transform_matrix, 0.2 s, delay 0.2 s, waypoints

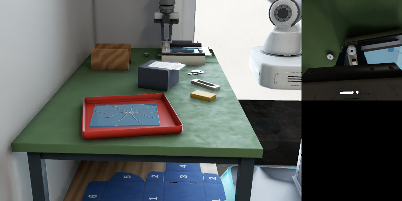R 537 -235 76, -1 0 -100, -100 3 1, 23. Base. Camera 435 1506 402, 9 -93 -34, -99 -10 0
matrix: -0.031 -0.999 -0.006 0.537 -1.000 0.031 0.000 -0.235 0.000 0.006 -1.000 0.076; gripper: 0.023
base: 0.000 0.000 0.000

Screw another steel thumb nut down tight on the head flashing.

matrix: -0.849 -0.528 -0.003 0.538 -0.528 0.849 0.004 -0.235 0.001 0.005 -1.000 0.076; gripper: 0.016
